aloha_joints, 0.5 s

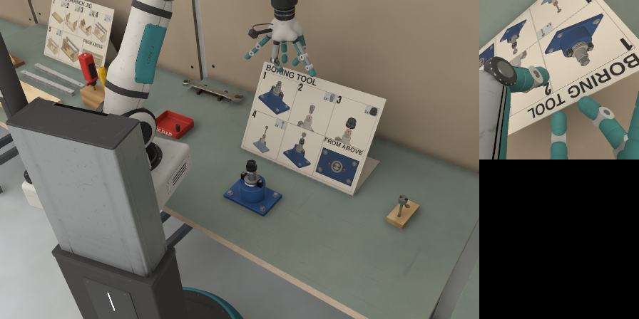R joints 24 22 91 -2 66 -10, 568 -234 1130, -1 -3 -100, 97 -23 0, 43, tips 0 -30 146, 113 -37 129, 17 24 146, -18 24 146, -113 -36 129. Torso joints 731. Base. Camera -689 -634 1864, 70 32 -64, 38 -92 -5
[0.421, 0.390, 1.596, -0.031, 1.148, -0.177, 0.27, 0.000, -0.030, 0.146, 0.113, -0.037, 0.129, 0.017, 0.024, 0.146, -0.018, 0.024, 0.146, -0.113, -0.036, 0.129, 0.731, 0.000, 0.000, 0.000]

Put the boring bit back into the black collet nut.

[0.686, 0.407, 1.572, -0.023, 1.152, -0.425, 0.27, 0.000, -0.030, 0.146, 0.113, -0.037, 0.129, 0.017, 0.023, 0.146, -0.018, 0.025, 0.147, -0.112, -0.037, 0.130, 0.731, 0.000, 0.000, 0.000]
